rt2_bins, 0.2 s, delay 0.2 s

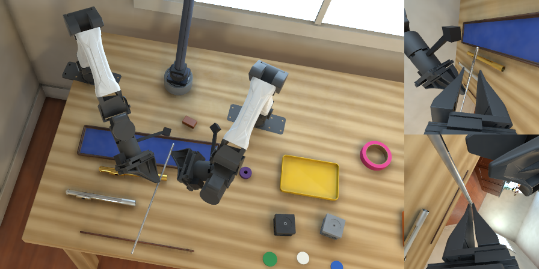R 421 50 139, 65 59 -47, 5 58 81, 5. L 339 89 154, -5 -84 -53, -1 53 -85, 28. Camera 911 216 1466, -45 -5 -89, -25 97 7

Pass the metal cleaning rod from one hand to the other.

0 128 128 128 128 128 128 255 127 120 123 127 128 127 159
